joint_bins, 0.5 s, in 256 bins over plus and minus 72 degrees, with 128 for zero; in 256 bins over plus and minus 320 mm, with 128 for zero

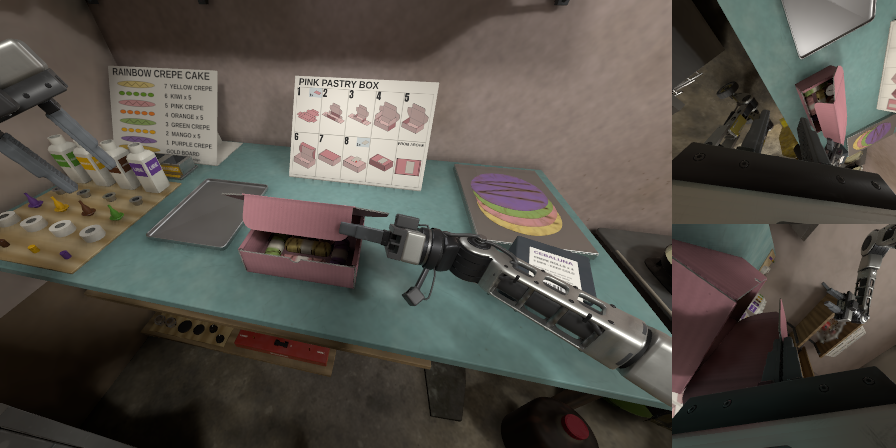R joints 48 33 -67 93 -23 34 -63, 447 57 140, 7 99 8, -80 0 61, 2. L joints 135 88 -103 110 -66 104 -99, 341 373 280, 17 -26 -95, 76 -58 30, 39. Torso joints 358. Base. Camera 122 15 439, 74 14 -66, 18 -98 0

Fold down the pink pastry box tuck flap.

160 135 104 136 152 113 206 0 128 128 128 128 128 128 128 91 128 128 128 128
